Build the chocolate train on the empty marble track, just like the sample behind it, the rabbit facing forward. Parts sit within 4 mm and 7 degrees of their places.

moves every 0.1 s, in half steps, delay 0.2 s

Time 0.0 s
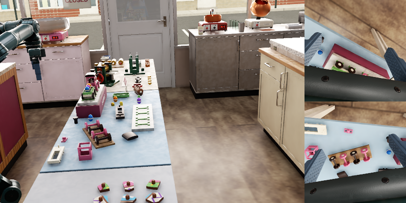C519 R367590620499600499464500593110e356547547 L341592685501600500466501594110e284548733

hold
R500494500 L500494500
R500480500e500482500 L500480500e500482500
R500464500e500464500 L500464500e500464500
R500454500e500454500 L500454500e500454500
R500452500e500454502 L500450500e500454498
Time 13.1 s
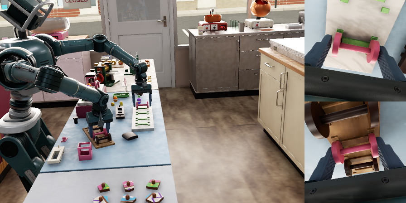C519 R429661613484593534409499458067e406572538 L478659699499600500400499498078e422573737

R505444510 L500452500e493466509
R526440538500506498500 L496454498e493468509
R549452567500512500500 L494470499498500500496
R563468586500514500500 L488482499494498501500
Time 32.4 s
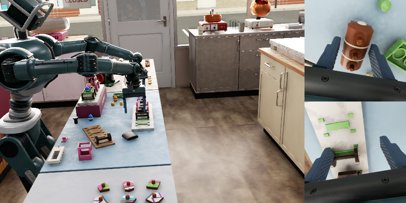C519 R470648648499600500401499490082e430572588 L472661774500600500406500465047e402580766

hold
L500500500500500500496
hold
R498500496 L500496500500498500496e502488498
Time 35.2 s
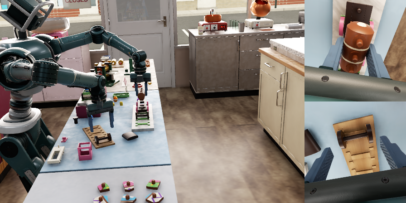C519 R435648599499600500409500458082e403566536 L478645696500600500600500501039e421562736

hold
hold
hold
R500520500 L502498500499500494500
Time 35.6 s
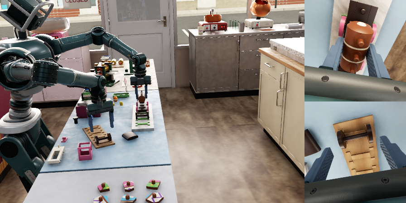C519 R435648599499600500409500458082e403566536 L478646696500600500600500503039e421563736

R498540500500500502500 L502500500499500488500
R498550500 L502502500
R500550500500500500496 L500504500
R500540500 L500510500
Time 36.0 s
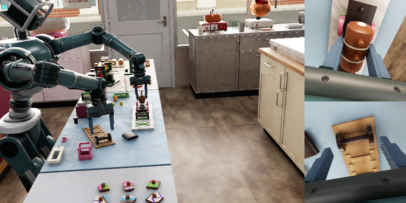C519 R435655599498600500409499458082e405569537 L478646696506600499600494502039e420561738

R500528500500500500496 L500514500
R500514500 L500514500
R500504500500500500496 L500510500
hold
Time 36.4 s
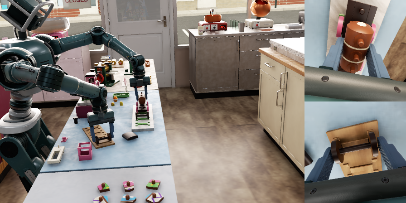C519 R435662599498600500409498458074e406572538 L478649696505600499600495502039e421563737

R500500500500500500496
R500500500
R500500500500500500496
L500502500500500500511
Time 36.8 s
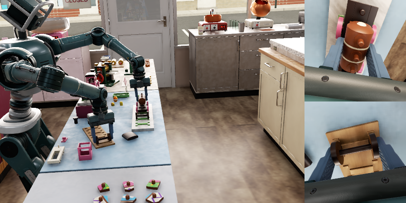C519 R435662599498600500409498458067e406572538 L478650696505600499600495502039e421563737

R500500500500500500496
hold
hold
R500494500 L498496500
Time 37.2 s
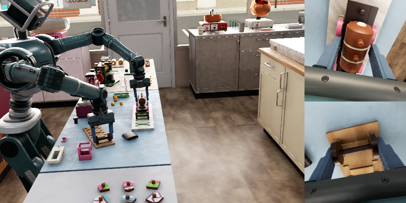C519 R435662599498600500409498458067e406572538 L479650696505600499600495502050e421563737

R502470504500502500500 L498470500
R509446511e500468502 L500444502500502500496
R536450535500510500500 L495438515500522500500
R563468562500516500500 L487452533498546500496
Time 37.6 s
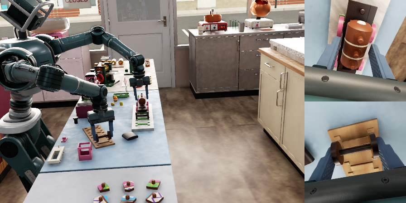C519 R436656600499600500409499459067e406569538 L478644696506600499600494502047e420560738

R576484577498520500500 L482476562498562502500
R581490580500520498500 L475492587500572502496
R580494578500520498500 L466502602502576502500
R578498577502520500500 L465506608502576502496
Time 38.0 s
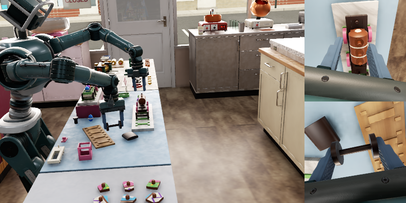C519 R453651617498600500404498474067e418568553 L474637712504600497589495454039e413558750

R578502578502520500500 L465510612500576502500
R580506578500520498500 L463512614500574502496
R578510574500520498500 L463512614502574502500
R569518565500518498500 L463512614502574502496
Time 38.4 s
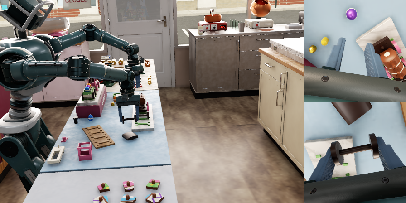C519 R468651632498600500401498487067e427572574 L467639733502600496557495418031e401562765

R547526544500512498500 L463514612502572502500e448512539
R524530522500506498500 L463514614502572500500
R511520505 L465514614502576500500
L465516612502576500500
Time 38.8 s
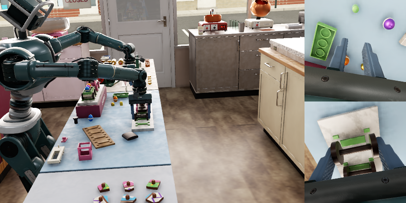C519 R479657642498600500400498497067e430579589 L458642761500600497500497400027e389565775

L467516606502576500500
L470516600502576500500
L476516581502574500500
L482514558500568498500
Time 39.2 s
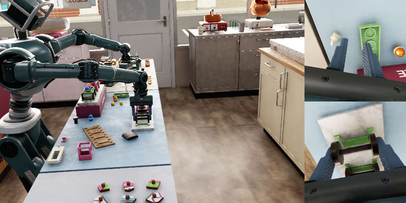C519 R479657642499600500400499496067e430579590 L452645781499600499452499412027e380569780

L491506531500542498500
L497502510502516500500
hold
L502500498500500500500
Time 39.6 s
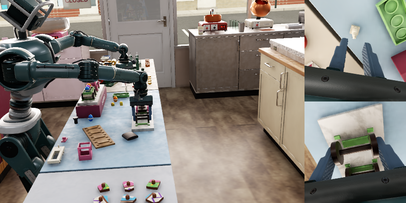C519 R479657642499600500400499496067e430579590 L450647789500600500427500432027e378571781

hold
L500504500
R500502500 L500524498500502500500e510500497
R500506500 L502546498500504500500
R500508500 L504560500
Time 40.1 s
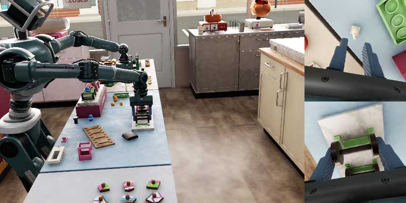C519 R479657642499600500400499496067e430579590 L450649789500600500426500432027e379571781

R500510500 L502564500500500498496
R500508500 L500550500500500498500
R500508500 L498532500500500500496
L500516500
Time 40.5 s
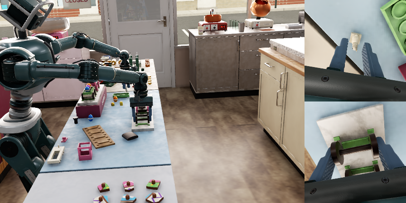C519 R479659642499600500400499496067e430580590 L450662789501600500426500433023e382575779

L500506500500500500496
L500500500
L500500500500500500496
hold
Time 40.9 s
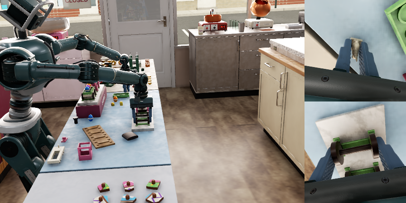C519 R479660642499600500400499496067e430580591 L450664789500600499426500433015e383576779

L500500500500500500497
R500500500500500500511
L500500500500500500497
hold
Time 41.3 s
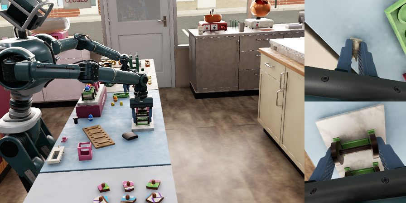C519 R479660642499600500400499496067e430580591 L450664789500600500426500433012e383576779

hold
R500496498 L498496498
R498472500 L491480487500504500500
R498446500 L485460471500510500500
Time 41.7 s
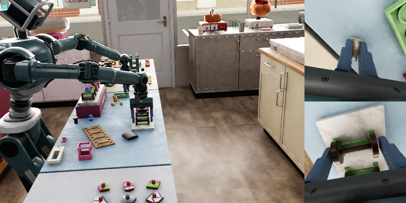C519 R479660642499600500400499496078e430580590 L450664789500600500426500433012e383576779

R493446495 L490448445500514500500
R487464487502500500496 L496446420500516500500
R469476471504500502500 L505448407500518500500
R449478457506500501500 L511452406500518500500
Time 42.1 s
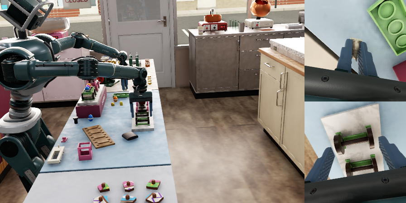C519 R477650641499600500400499496077e430574586 L448654777501600500419500441012e378572781

R432482443508500501496e474470400 L514454404500516500500
R423486433510500501500e463470393 L516456404500516500500
R416492430510500501496 L520458403498516500500
R416494430510498501500 L521460405498516502500
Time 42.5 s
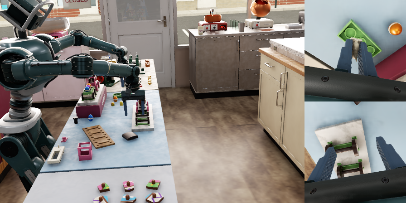C519 R464646629499600506400499496070e425568566 L451644757501600500413501451012e381569779

R417498430510498503496 L523462405500514502500
R418498430510498501500 L524464403500514500500
R418500430510500501500 L526466403500516500500
R418500430510500501500 L526470403498516500500e556476454
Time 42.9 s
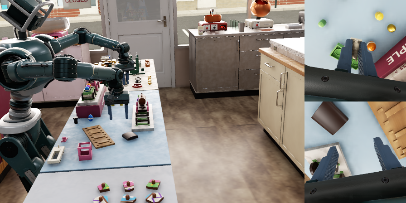C519 R446645614499599514400499495062e411567544 L455635736500600500408500461012e392565773

R418502430510498503500 L528474401498516500500e557478448
R419504432510498503500 L530478402500516498500e556480442
R418506430508500501500 L532484402500516500500
R418504430508500501500 L534486402500516500500
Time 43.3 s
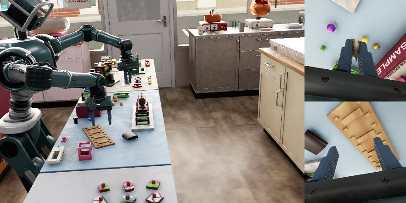C519 R429645599498598522400499495062e390570526 L461629715500600500404500473012e404560762

R418506430510498501500 L536498402500516500500
R418508430510498501500 L538508404498518498500
R418510430510500503500 L541526411498518498500
R418510430508500503500 L542546421500518500500
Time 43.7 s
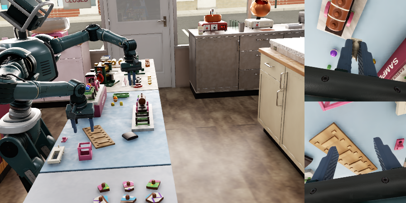C519 R413646585498596528400500494062e359577517 L468628696500600500401500484012e416561745

R421514432508500501500e356528525 L539564444500516500500
R427518435508500501500e371522533 L533574467500512498500
R445518453506498501500e412514529 L521566488500506498500
R467516471504498502500e453500517 L512548499500504498500
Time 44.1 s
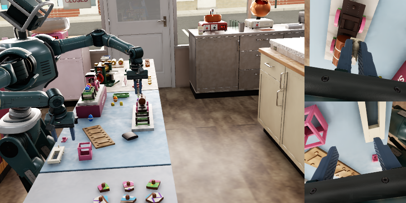C519 R396648571497593535400499494062e327582521 L476639681499600499400499496012e424569730

R485512487e483500508 L506526501
Re496502502
hold
hold
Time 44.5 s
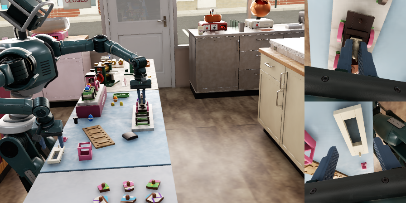C519 R389651565496592538400499493062e321583524 L479648680500600499400500499012e424573728

R503518506 L500502502
R501538514498500498500 L500504502
R500548518 L500510502
R500548520500500500496 L500512502
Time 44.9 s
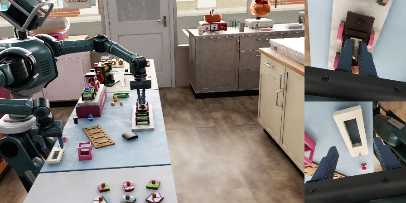C519 R390655567497593537400499493062e323582523 L479648680500600499400500499012e424573729

R500538516e533488487 L498510500
R499526510500500500496e527484489 L500508498
R500514504 L500506500
R500504502500500498496
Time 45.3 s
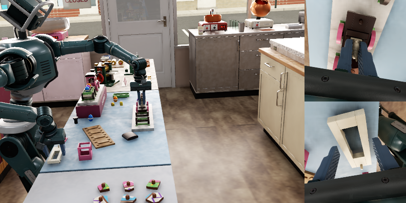C519 R389663570496593537400499493055e330580520 L478650680500600499400500499012e424574728

hold
R500500500500500500496
hold
R500500500500500500496
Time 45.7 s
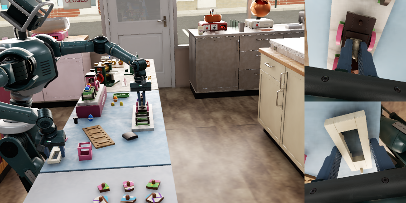C519 R389664570497593537400500493047e331579520 L479650680500600499400500499012e424574728

L500500500500500500511
R500500500500500500496
hold
hold
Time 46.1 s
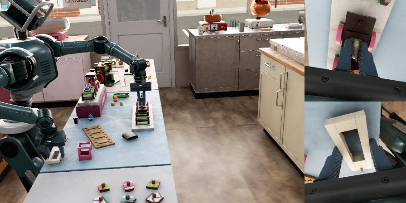C519 R389664570497593537400500493046e331579520 L479650680500600499400500499022e424574728

R500496502 L500496500
R504482518e508488495 L500472500
R510468537e525488493 L500446500500498500500
R529464563 L500438502500494500500
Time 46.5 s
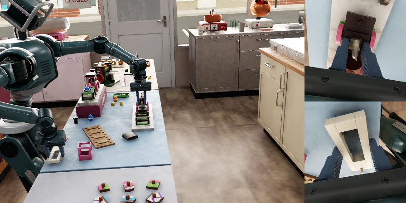C519 R390663572497593537400500493046e331579520 L479648680500600499400500499023e424573729

R550470579500502500500 L498446504500492500538
R565476584 L495464515500486500500
R571478583 L489480529500476502500
R573480581 L476490559500464502500
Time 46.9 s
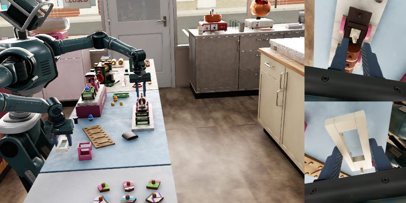C519 R401656589497593537400499494046e352578517 L478636682501600499401501490038e423567732

R574482579 L465496586500454500500e464480580
R576482579 L458504603500448500500e453480589
R578484574502502500500e618486552 L456510605500450500500
R578486573e606486558 L456514605500452500500
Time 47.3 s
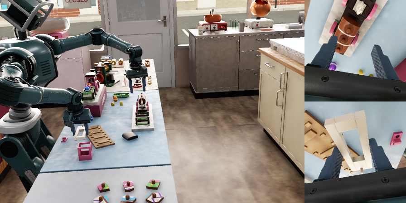C519 R415652604497593537400499494046e382575522 L471636698501600499408500461061e416563747

R580484572e597484563 L457516607500454500500
R580486572e587492568 L454520605500454502500
R584486572500502498500 L456520605500454502500
R584488570 L456522605500454502500
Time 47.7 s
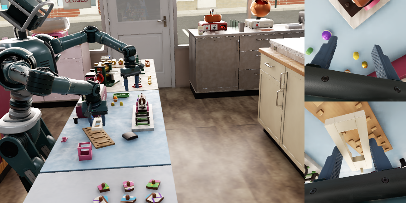C519 R432650620497593537400499495046e404572536 L462639721501600499428500431061e403563764

R583488568 L456522605500454500500
R585490568 L454524605502454500500
R585490566 L456526605502454500500
R587494564 L458526601500450502500
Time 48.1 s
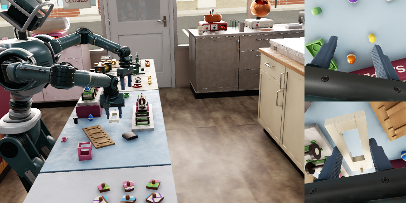C519 R451647635497593537400499495046e418573552 L452644744501600499456500410061e387567776

R590496559500502500500 L459526595500450502500e444514526
R591498549 L469522573500454500500e459504516
R584504538 L481518548500462500500e473506511
R560516518 L490510525500478500500e486508505
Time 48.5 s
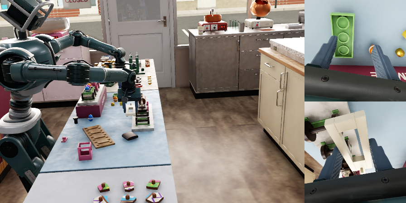C519 R472646650497593537400498496046e427576570 L444650765501600499494499400061e375570782

R534520501 Le498498500
R513516493
L500498498502500500500
R502500498
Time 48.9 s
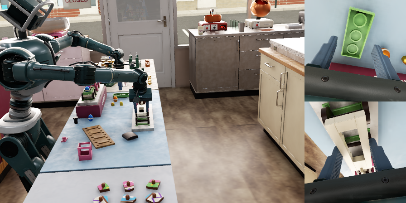C519 R479650651497593537400499496046e428580578 L443651767501600499500499400061e374571782

L500500500
hold
L500502500
R500502500500502498500 L500518500
R500506500 L500536500
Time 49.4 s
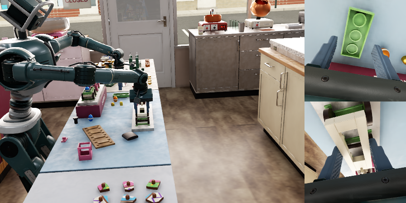C519 R479650651498593537400499496046e428580578 L443651767501600500501500400061e374571782

R500512498 L500544500
R500518500 L500544498500502500496
R500520500 L498536500
R500520500 L500526500
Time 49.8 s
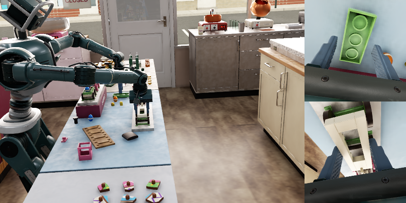C519 R479651650499593537400500497046e428581578 L443658767500600500500500400061e376573782

R500518500 L500512500500500500496
R500516500
R500510500 L500500500500500500496
hold
